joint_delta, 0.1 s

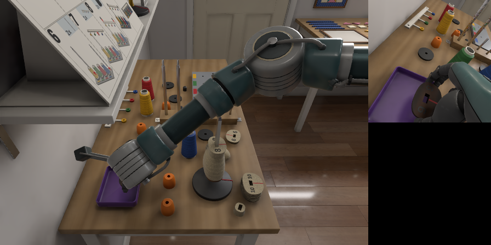R joints 82 22 -117 59 -121 76 -39, 693 -236 67, 24 0 -97, 9 -100 2, 61, tips 15 9 125, 24 85 126, 6 83 125, -10 42 58, -22 41 53. Torso joints 736. Base. Camera 475 139 591, 13 -76 -63, -99 -16 -1

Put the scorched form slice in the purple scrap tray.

R477473503424502470470486t499506500i500497500m500498500r500500500l500500500 B500500500
